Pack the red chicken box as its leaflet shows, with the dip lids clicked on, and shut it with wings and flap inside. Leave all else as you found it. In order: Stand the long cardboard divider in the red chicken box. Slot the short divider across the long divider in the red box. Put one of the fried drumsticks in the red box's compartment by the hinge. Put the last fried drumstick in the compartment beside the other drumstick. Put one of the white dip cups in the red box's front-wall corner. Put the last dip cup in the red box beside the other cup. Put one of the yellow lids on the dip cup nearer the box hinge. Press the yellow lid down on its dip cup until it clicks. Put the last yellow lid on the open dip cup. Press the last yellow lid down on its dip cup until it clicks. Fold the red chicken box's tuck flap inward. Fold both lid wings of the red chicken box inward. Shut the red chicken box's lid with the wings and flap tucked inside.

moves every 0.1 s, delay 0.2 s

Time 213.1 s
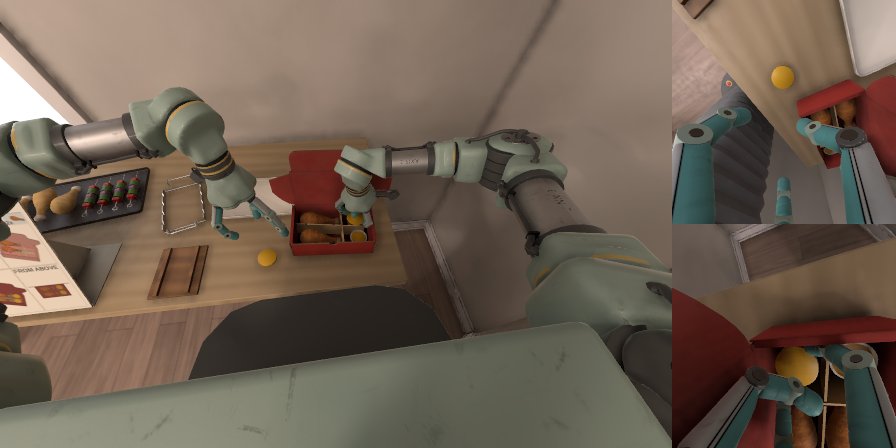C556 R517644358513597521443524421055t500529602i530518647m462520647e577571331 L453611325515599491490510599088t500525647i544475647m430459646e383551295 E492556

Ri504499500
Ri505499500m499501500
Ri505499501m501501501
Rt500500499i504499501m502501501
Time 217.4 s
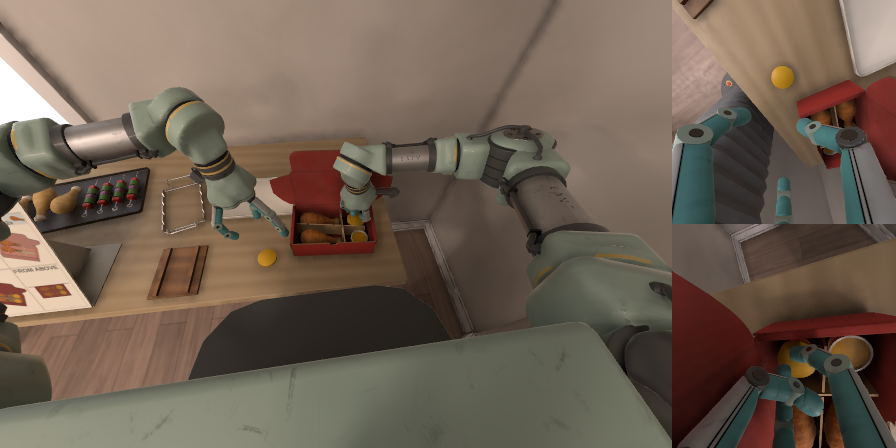C556 R517641358513597521443524421024t500529602i514508647m487508647e576569331 L453611325515599491490510599088t500525647i544475647m430459646e383551295 E492556

R500504498
R501505499
R501505499i499503500m499501500
R501506500i499505501m499503501
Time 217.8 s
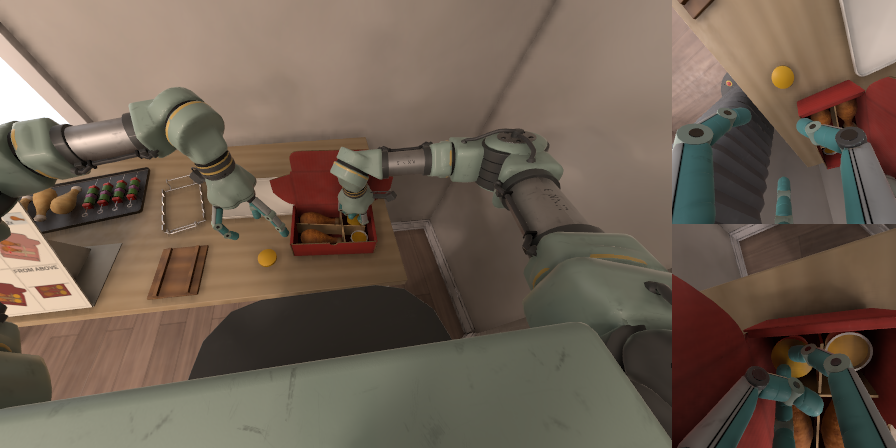C556 R515643357513597521443524421023t500529602i514506646m487507646e575571331 L453611326515599491490510599088t500525647i544475647m430459646e383551295 E492556

Ri499507502m499504501
Ri499509503m499505502
Ri499510503m499507503
hold
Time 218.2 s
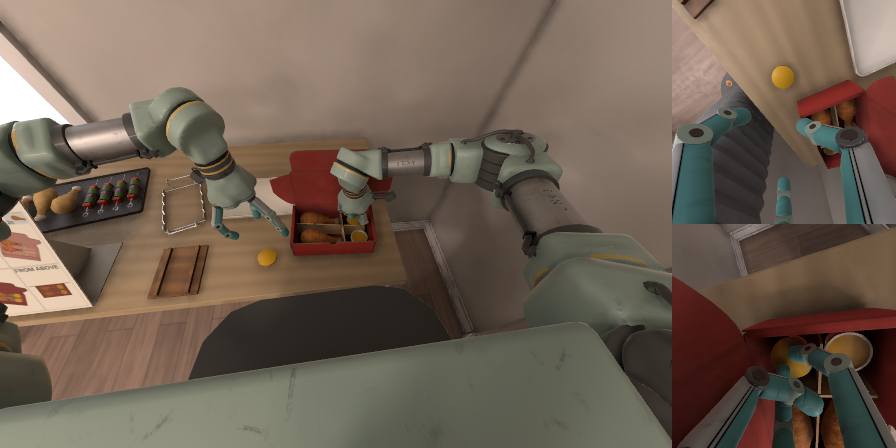C556 R515644357513597521443524421023t500529602i513506646m487507646e575571332 L453611326515599491490510599088t500525647i544475647m430459646e383551296 E492556

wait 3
R501508499
R501509499
R501510498
Ri500501500m499500500
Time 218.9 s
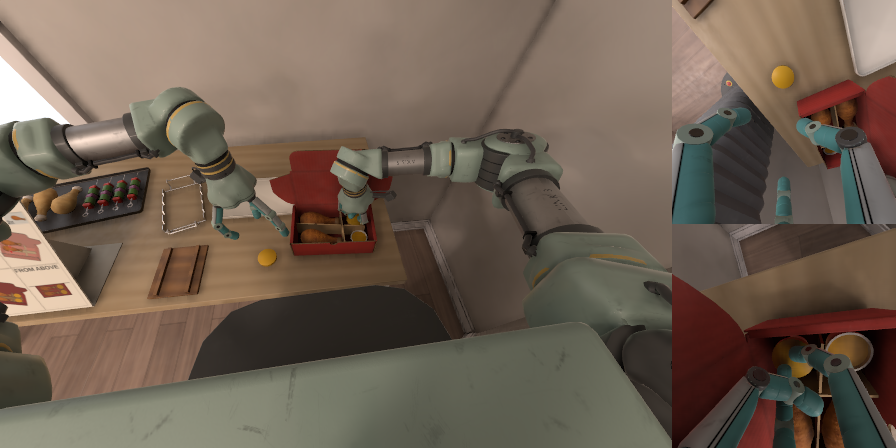C556 R515643357513597521443524421024t500529602i514507647m487508647e575571332 L453611326515599491490510599088t500525647i544475647m430459646e383551296 E492556

R501510499
hold
Ri499506502m498503501
Ri498509503m497505502
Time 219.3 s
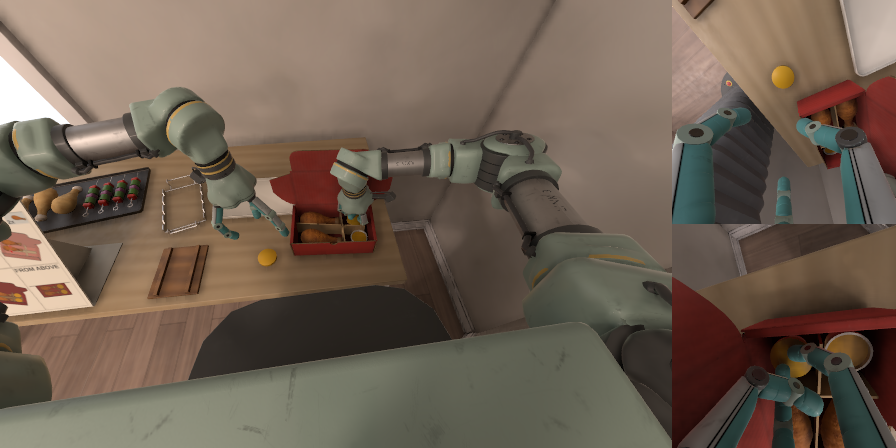C556 R515644357513597521443524421023t500529602i514505645m487505645e575572332 L453611326515599491490510599088t500525647i544475647m430459646e383551296 E492556

R502507500i496511503m497508503
Lt500503499
hold
Lt500504499
Lt500505500
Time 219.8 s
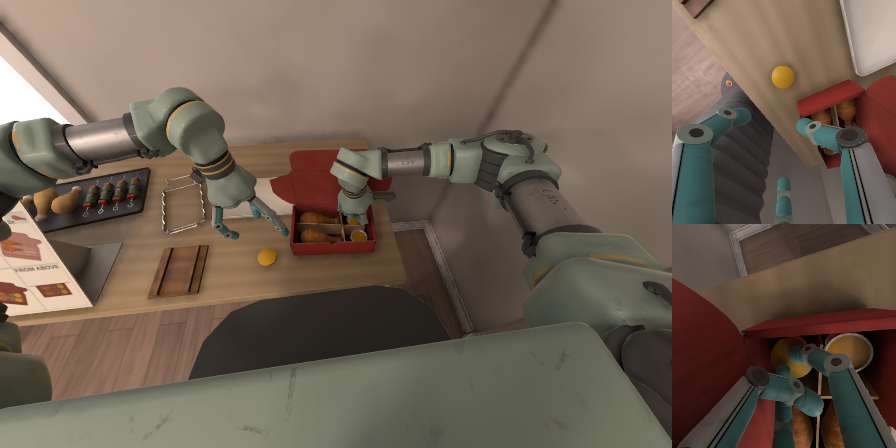C555 R515644357513597521443524421023t500529602i513506646m486507646e575571332 L453611326515599491490510599089t500526647i544475647m430459646e383551296 E492556

Lt500506500
hold
hold
hold
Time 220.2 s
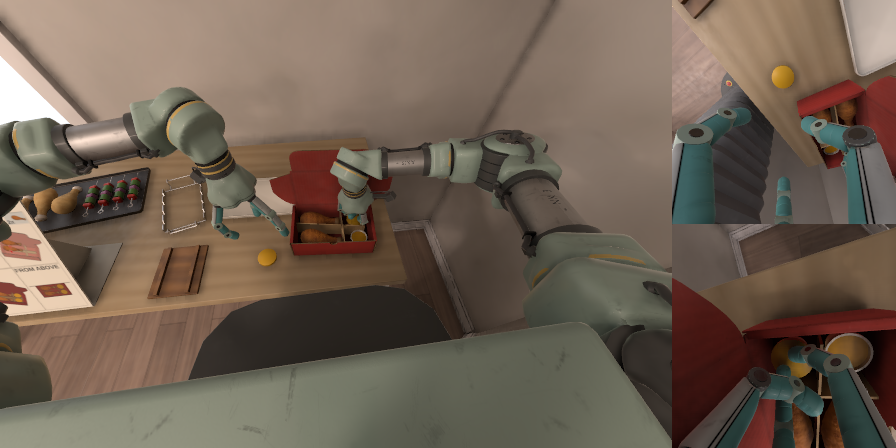C556 R515644357513597521443524421024t500529602i513507646m486507646e575571332 L453611326515599491490510599093t500532646i544475647m430459646e383551296 E492556

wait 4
L501499501
hold
hold
hold
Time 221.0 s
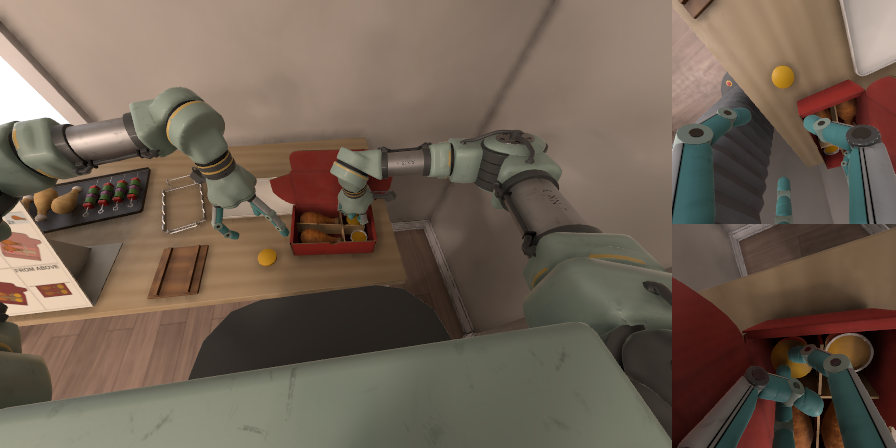C556 R515644357513597521443524421024t500529602i513507646m486507646e575571332 L453611326515599491490510599094t500534646i544475647m430459646e383551296 E492556

R500506499t500499501i501502501m501500501 L500505500
R500502499 L501513500
R501495499t500499500i502504501 L502527499
R502485500 L503538499
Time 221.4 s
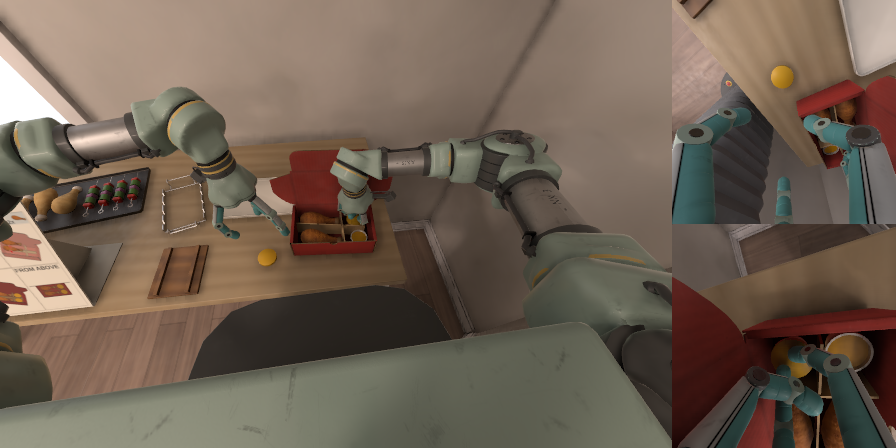C556 R515644357513597521443524421023t500528603i513506646m487507646e575571332 L453612326515599491490510599094t500534646i544475647m430459646e383551297 E492556

R502469499t500500498i500504501m499501500 L503548498
R501454498500500501500i500500501 L503552498
R503445496500499504500t500499500i499498500 L502550497
R504450496500498505500t500499500 L501539497
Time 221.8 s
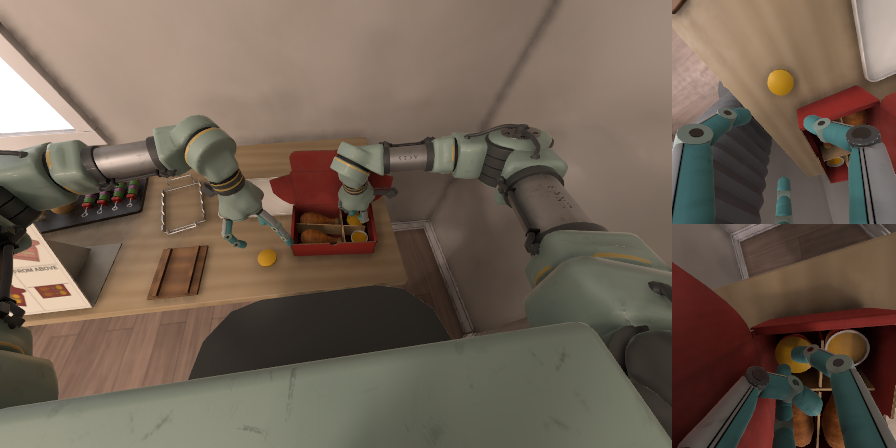C556 R516639356513597521443524421024t500528602i514510647m487507647e575569331 L454624326515598491490511599094t500534646i544475647m430459646e384558295 E492556

R504467497
R502484498500499502500t500500498 L501509499
hold
hold
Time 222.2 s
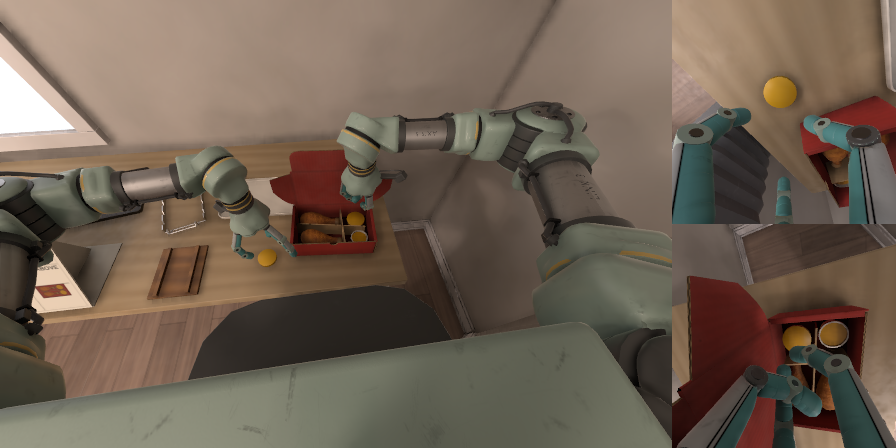C556 R516625356508597521444522420023t500527601i513508647m486507646e580560332 L454636326515598491490510599094t500534646i544475647m430459646e385566296 E492556

Rt500501500
R500498499t500501501
R500494498500500501500t500501502 L500501498
R502489497500499504500 L500504498
R507481494501497512500 L500508498
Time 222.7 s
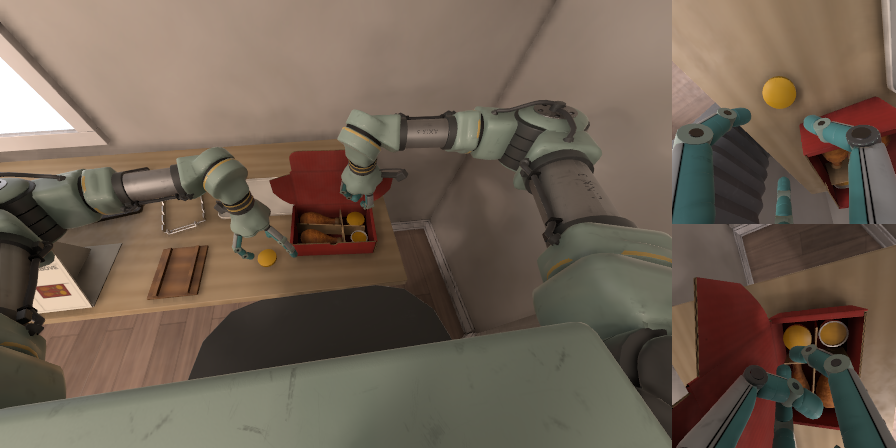C556 R516624356508597521443522420023t500528600i513508647m486507646e580559331 L454637326515599491490510599094t500534646i544475647m430459646e385567295 E492556

R514475491502495522500t500500499 L501509499
R520474487502494530500t500499500
R524476485502493534500t500500499 L502502499
R525480485502493534500
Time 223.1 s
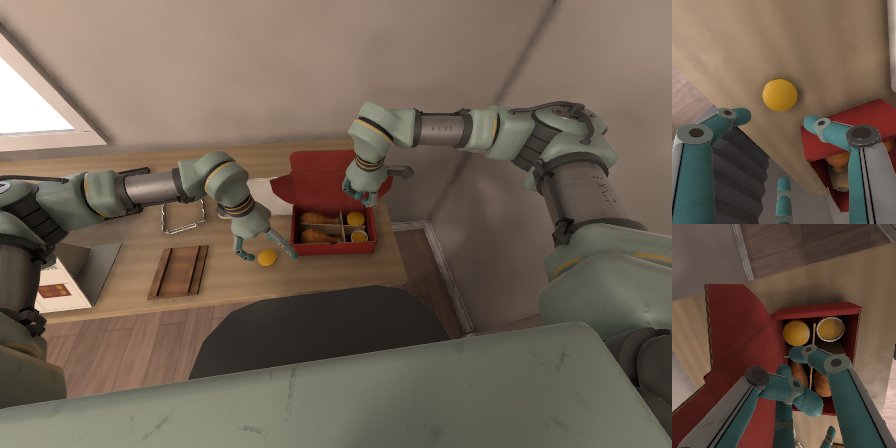C556 R517620355497598521444516419024t500528602i513508647m486507646e588560329 L454639325515598491490510599094t500534646i544475647m430459646e386568295 E492556

R523484486503493531500t500500501
R518488489502495524500
R512492492502496517500t500500501
R506495495501498510500
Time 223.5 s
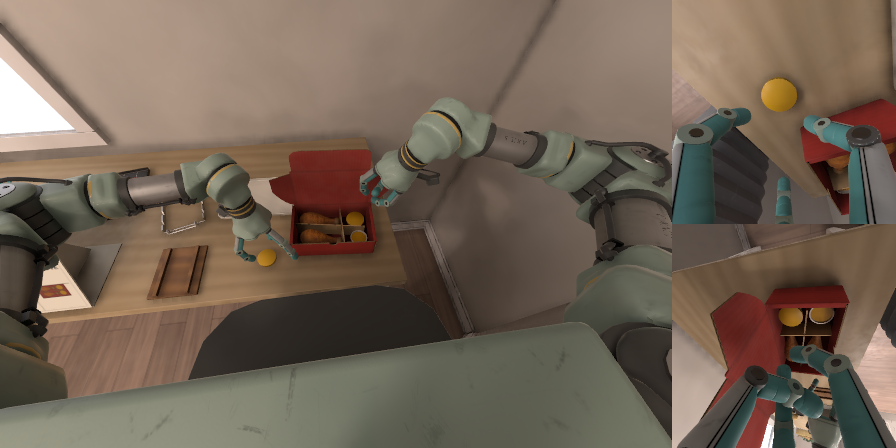C556 R523613351461589521448497415024t500528601i513508647m486507646e611568313 L454640325515599491490510599094t500534646i544475647m430459646e385569295 E492556

Rt500500499
hold
hold
hold
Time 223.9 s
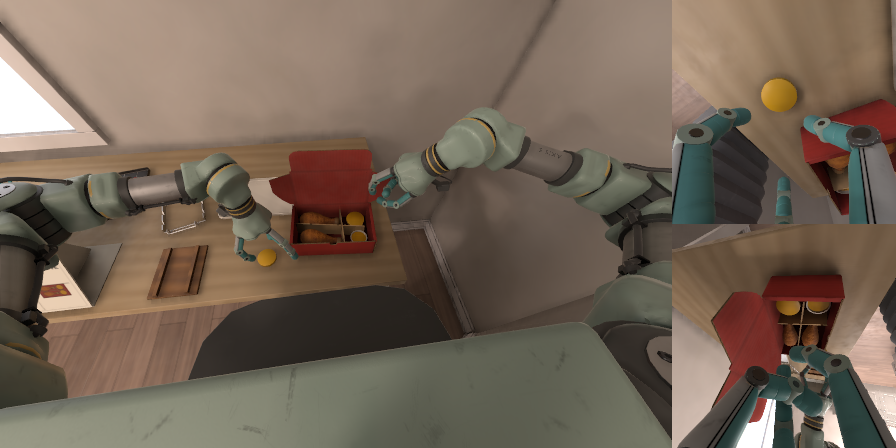C556 R526611349447582521451491413024t500528602i513508647m486507646e619570304 L454640326515599491490510599094t500534646i544475647m430459646e385569295 E492556

Rt500500501
hold
R498499498 L499498498
hold
Rt500500499
L499499498
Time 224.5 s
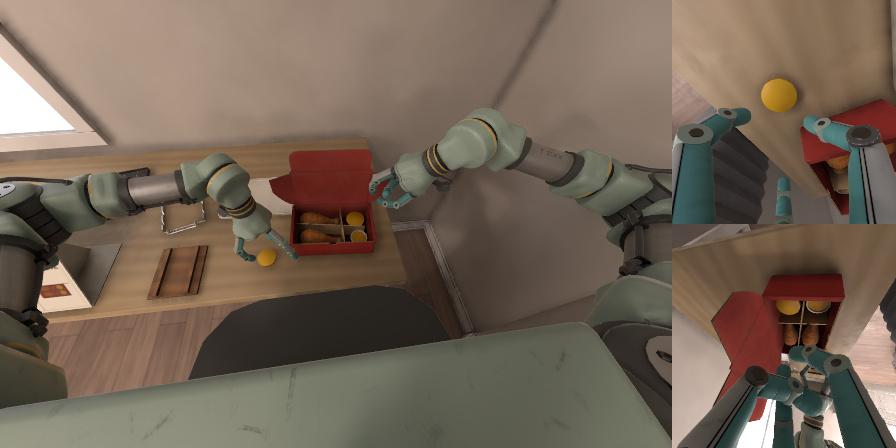C556 R526611349446582521451491413024t500528602i513508647m486507646e620570304 L454640326515599491490510599094t500534646i544475647m430459646e385569295 E492556

hold
hold
Rt500500501 L500505499
L500513499
L500524499
